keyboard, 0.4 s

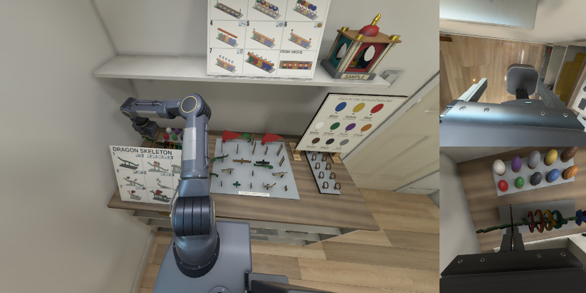R -368 591 572, 3 98 18, 98 0 -18, 3. L -449 438 -222, 0 100 0, 7 0 100, 110. Base. Head -86 49. Camera 761, 0 76 65, 100 0 0

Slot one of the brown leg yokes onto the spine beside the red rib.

R> f7 w1 x3
